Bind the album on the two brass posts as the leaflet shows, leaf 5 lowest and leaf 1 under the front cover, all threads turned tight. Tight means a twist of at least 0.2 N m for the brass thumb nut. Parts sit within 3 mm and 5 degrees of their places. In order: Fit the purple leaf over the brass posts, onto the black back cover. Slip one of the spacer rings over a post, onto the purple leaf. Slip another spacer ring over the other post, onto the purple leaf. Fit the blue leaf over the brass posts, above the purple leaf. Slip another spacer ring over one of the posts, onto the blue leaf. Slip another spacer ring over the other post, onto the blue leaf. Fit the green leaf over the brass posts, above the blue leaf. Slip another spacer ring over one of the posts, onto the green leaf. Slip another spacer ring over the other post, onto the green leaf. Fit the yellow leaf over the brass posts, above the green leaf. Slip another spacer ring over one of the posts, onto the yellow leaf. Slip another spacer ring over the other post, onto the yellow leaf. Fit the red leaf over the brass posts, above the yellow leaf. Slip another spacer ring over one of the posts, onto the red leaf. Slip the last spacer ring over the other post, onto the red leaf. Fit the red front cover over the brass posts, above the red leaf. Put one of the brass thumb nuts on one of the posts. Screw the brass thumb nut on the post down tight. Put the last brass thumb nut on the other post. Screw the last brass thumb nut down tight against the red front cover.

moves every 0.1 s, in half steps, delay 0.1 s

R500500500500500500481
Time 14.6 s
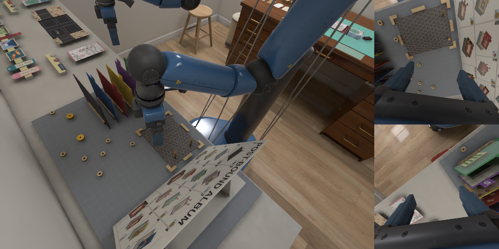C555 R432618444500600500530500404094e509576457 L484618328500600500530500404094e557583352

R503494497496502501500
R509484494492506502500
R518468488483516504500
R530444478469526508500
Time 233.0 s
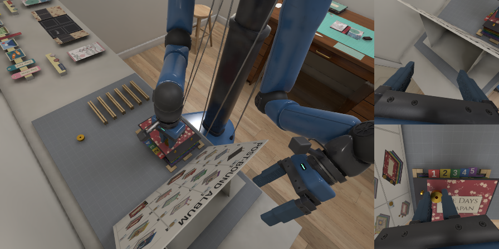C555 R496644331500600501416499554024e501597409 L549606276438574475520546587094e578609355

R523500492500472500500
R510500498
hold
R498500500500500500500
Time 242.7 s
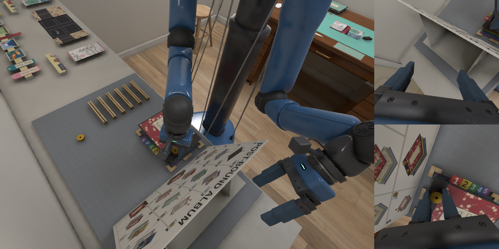C555 R501648325500600501403500523026e502593405 L549606276438574475520546587094e578609355

R500498500500608502500
R498498500500608502500
R498498500500608500500
R498500500500608502500
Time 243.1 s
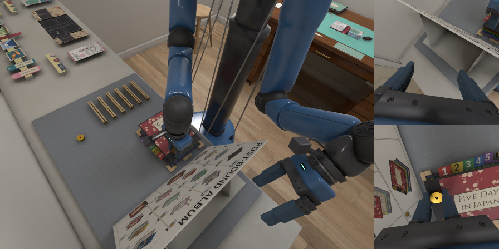C555 R501648325500600501446500584026e502593405 L549606276438574475520546587094e578609355

R500500502500608502500
R500500502500608500500
R499500502500608500500
R499500502500608500500
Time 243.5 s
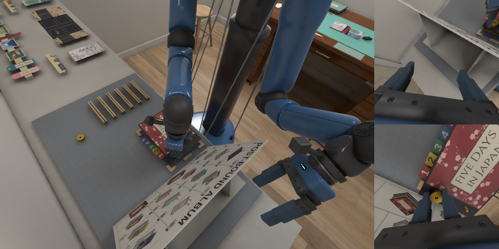C555 R501648325500600500536500593026e502593405 L549606276438574475520546587094e578609355

R499500502500610502500
R499500502500610502500
R499500502500608500500
R499500502500608500500
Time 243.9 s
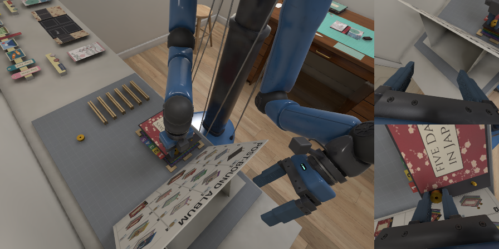C555 R501648325500600500593500536026e502593405 L549606276438574475520546587094e578609355

R500500502500608500500
R500500502500608502500
R500500502500610502500
R500500502500608500500
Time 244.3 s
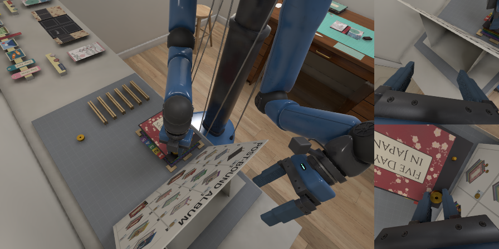C555 R501648325500600500594500465026e502593405 L549606276438574475520546587094e578609355

R500500502500608500500
R500500502500608500500
R500500502500608500500
R500500502500608500500
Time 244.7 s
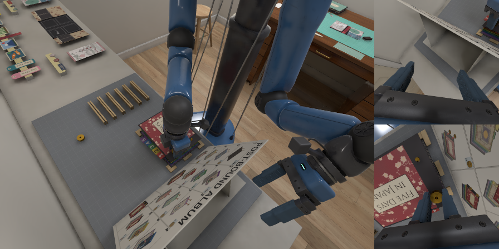C555 R501648325500600500537500407026e502593405 L549606276438574475520546587094e578609355

R500500502500608502500
R500500502500608502500
R500500502500608500500
R500500502500608500500
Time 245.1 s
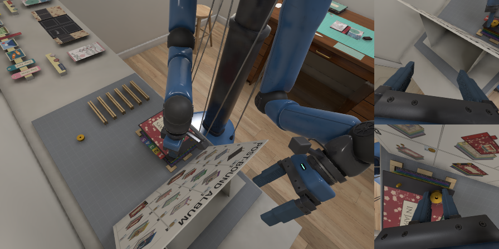C555 R501648325500600501456500410026e502593405 L549606276438574475520546587094e578609355

R500500500500610500500
R500500500500602500510
R500500500500562500500
R500500500500520500500
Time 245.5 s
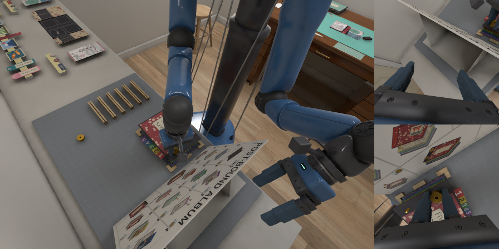C555 R501649325500600501404500471026e502593405 L549606276438574475520546587094e578609355

hold
R500500500500500500500
hold
R500498500500492500500
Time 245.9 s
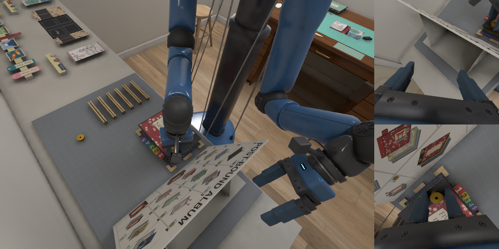C555 R501649325500600501402500480036e502593405 L549606276438574475520546587094e578609355

R500498500500454500500
R500498500500412500500
R500500500500394500500
R500500500500392500500
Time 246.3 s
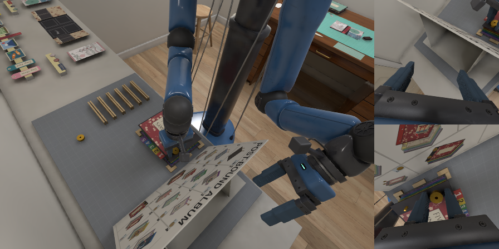C555 R501649325500600501415500447036e502593405 L549606276438574475520546587094e578609355

R500498502500392500500
R500498502500392500500
R500500500500392500500
R500500500500392498500
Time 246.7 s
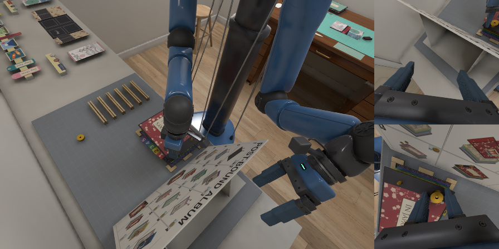C555 R501648325499600500482500402036e502594405 L549606276438574475520546587094e578609355

R500500500501392498500
R500500500502392500500
R500498500500392500500
R500498500500392500500
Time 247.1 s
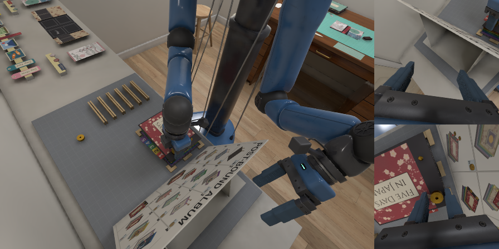C555 R501649325500600501561501421036e502593404 L549606276438574475520546587094e578609355

R500498502500392500500
R500500502500392500500
R500500500500392500500
R500500500500392500500
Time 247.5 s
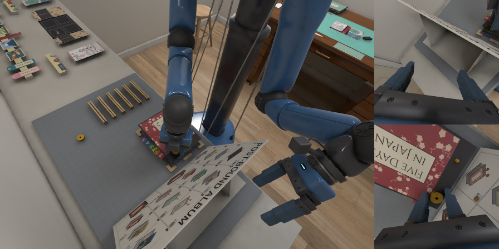C555 R501648325500600501600500492036e502593405 L549606276438574475520546587094e578609355

R500498500500392500500
R500500500500392500500
R500500500500392500500
R500498500502392500500
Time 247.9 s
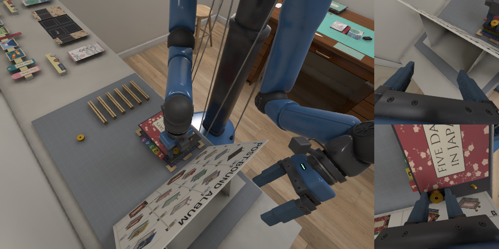C555 R501648325500600500573500568036e502593405 L549606276438574475520546587094e578609355

R500498500502392500500
R500500500500392498500
R500500502500392498500
R500498502500392500500
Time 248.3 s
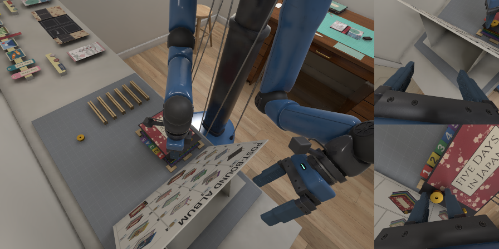C555 R501648325500600501488499599036e502593405 L549606276438574475520546587094e578609355

R500498500500392500500
R500500500500392500500
R500500500500392500500
R500500500500400500500
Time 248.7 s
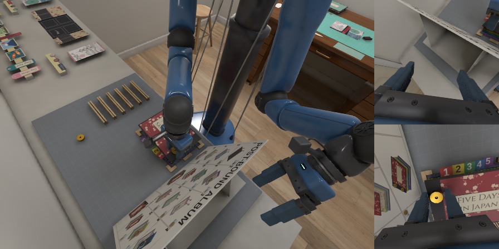C555 R501648325500600501419499558036e502593405 L549606276438574475520546587094e578609355

R500498500500438500500
R500498500500478500500
hold
R500500502500500498479
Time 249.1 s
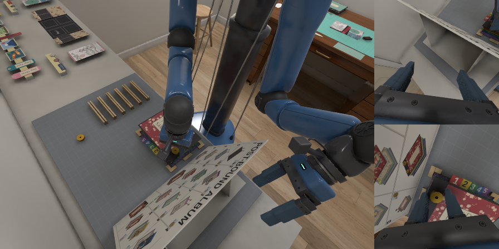C555 R501648325499600501403499523036e502593404 L549606276438574475520546587094e578609355

hold
R498500500500502500500
R500500500
hold
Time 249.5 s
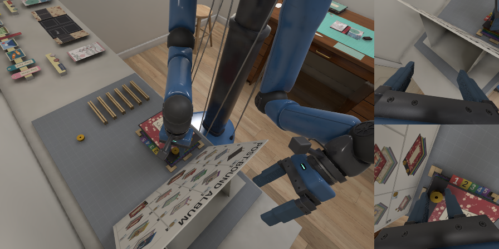C555 R501648325500600501403500524036e502593405 L549606276438574475520546587094e578609355

hold
hold
hold
hold
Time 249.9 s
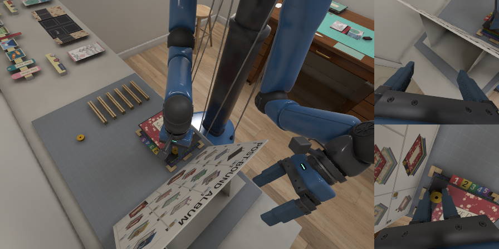C555 R501648325500600501403500524025e502593405 L549606276438574475520546587094e578609355

hold
R500500500500546500500
R500500500500592500500
R500500500500606500500
R498500500500608502500
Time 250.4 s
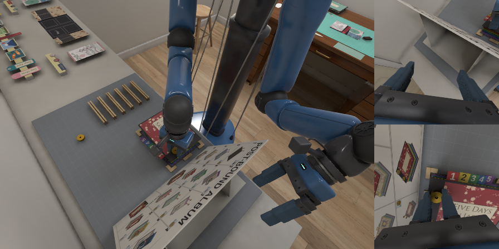C555 R501648325500600501423500563024e502593405 L549606276438574475520546587094e578609355

R498500500500608502500
R498500500500608502500
R498500500500608502500
R498500500500608502500
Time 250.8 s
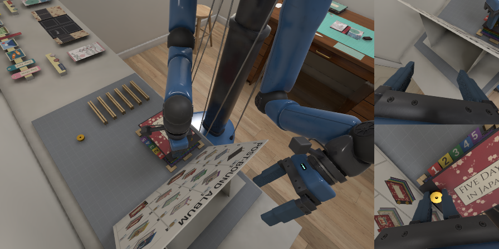C555 R501648325500600500484500599024e502593405 L549606276438574475520546587094e578609355

R499500502500610502500
R499500502500610502500
R499500502500608500500
R499500502500608500500
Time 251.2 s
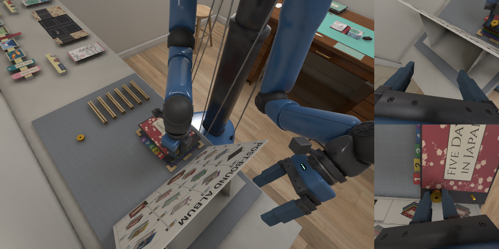C555 R501648325500600500563500578024e502593405 L549606276438574475520546587094e578609355

R499500502500608502500
R499500502500608502500
R499500502500608500500
R500500502500608500500
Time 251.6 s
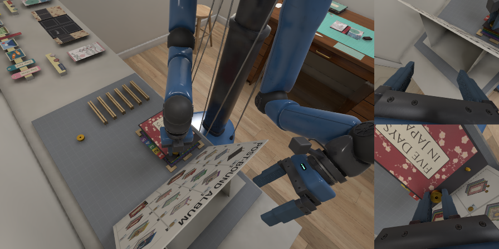C555 R501648325500600500600500505024e502593405 L549606276438574475520546587094e578609355

R500500502500608500500
R500500502500608500500
R500500502500608500500
R500500502500608500500
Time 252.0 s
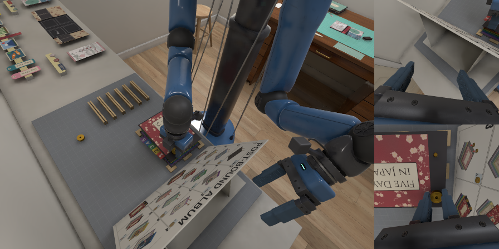C555 R501648325500600500563500423024e502593405 L549606276438574475520546587094e578609355

R500500502500608500500
R500500502500608502500
R500500502500608502500
R500500502500608500500
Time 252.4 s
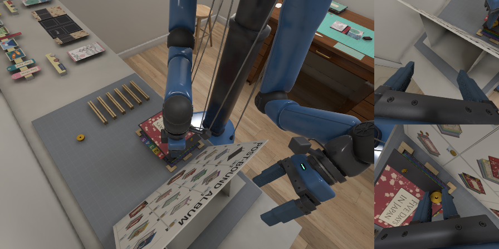C555 R501648325500600500486500401024e502593405 L549606276438574475520546587094e578609355

R500500502500608500500
R500500502500610500500
R500500500500608500500
R500500500500600500512
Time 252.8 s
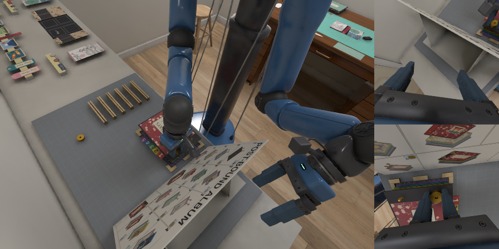C555 R501648325500600501417500444024e502593405 L549606276438574475520546587094e578609355

R500500500500562500500
R500500500500522500500
hold
R500500500500492500500
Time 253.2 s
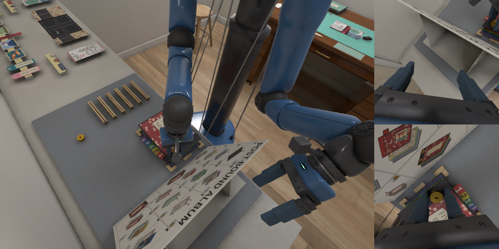C555 R501649325500600501402500479036e502593405 L549606276438574475520546587094e578609355

R500498500500452500500
R500498500500412500500
R500498500500396500500
R500500500500392500500
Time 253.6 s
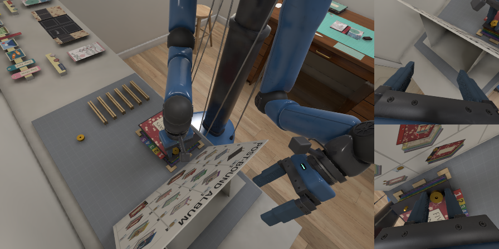C555 R501649325500600501421500438036e502593405 L549606276438574475520546587094e578609355

R500500500500392500500
R500500502500392500500
R500498502500392498500
R500498500502392500500
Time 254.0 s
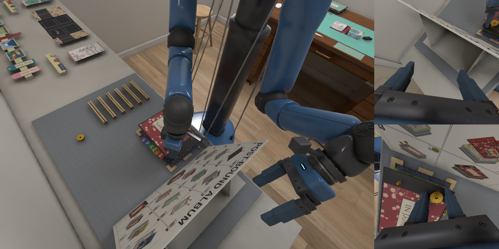C555 R501649325500600500493500400036e502594405 L549606276438574475520546587094e578609355

R500500500500392500500
R500500500500392500500
R500500500500392500500
R500498500500392500500
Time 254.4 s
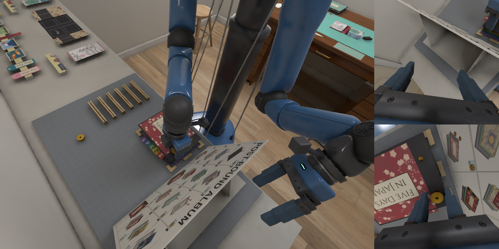C555 R501649325500600500561500421036e502594405 L549606276438574475520546587094e578609355

R500498500502392500500
R500500500502392500500
R500500500500392500500
R500500502500392500500
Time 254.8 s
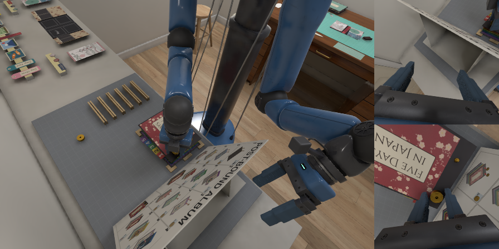C555 R501648325500600501600500502036e502593405 L549606276438574475520546587094e578609355

R500498502500392500500
R500498500500392498500
R500500500500392500500
R500500500500390500500
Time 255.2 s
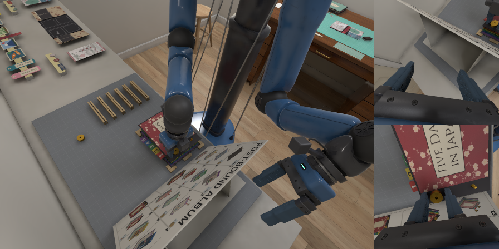C555 R501648325500600500573500568036e502593405 L549606276438574475520546587094e578609355

R500498500500390500500
R500498500500392500500
R500500502500392500500
R500500500500392500500
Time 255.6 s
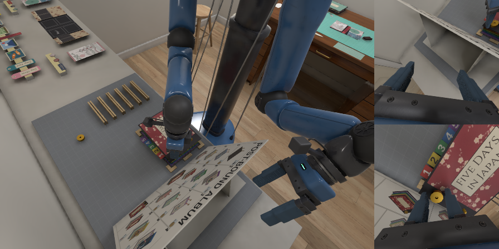C555 R501648325500600500498500600036e502593405 L549606276438574475520546587094e578609355

R500498500500392500500
R500498500500392500500
R500500500500392500500
R500500500500400500500
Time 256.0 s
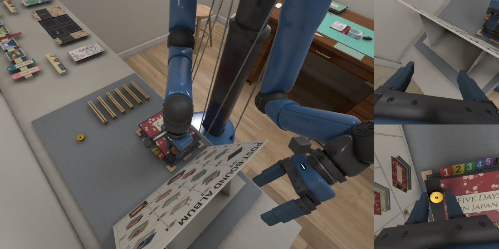C555 R501648325500600500425500566036e502593405 L549606276438574475520546587094e578609355

R500500500500438500500
hold
R500498502500498500500
R500498502500500500479
